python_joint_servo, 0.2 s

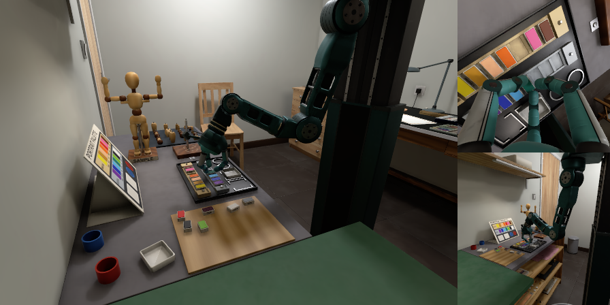R joints 29 7 109 13 -85 128, 421 -213 841, -6 -34 -94, -93 -31 17, 19, tips 0 -20 152, 9 5 148, -19 11 152. Torso joints 685. Base. Camera 795 501 1215, -50 -78 -37, -84 54 -1
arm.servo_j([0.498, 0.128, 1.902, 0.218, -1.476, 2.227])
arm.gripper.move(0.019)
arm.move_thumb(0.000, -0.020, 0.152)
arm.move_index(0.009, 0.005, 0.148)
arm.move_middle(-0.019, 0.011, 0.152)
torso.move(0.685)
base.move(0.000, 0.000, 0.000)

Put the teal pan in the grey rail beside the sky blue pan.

arm.servo_j([0.498, 0.124, 1.892, 0.218, -1.463, 2.224])
arm.gripper.move(0.004)
arm.move_thumb(0.000, -0.014, 0.149)
arm.move_index(0.011, 0.007, 0.148)
arm.move_middle(-0.010, 0.006, 0.148)
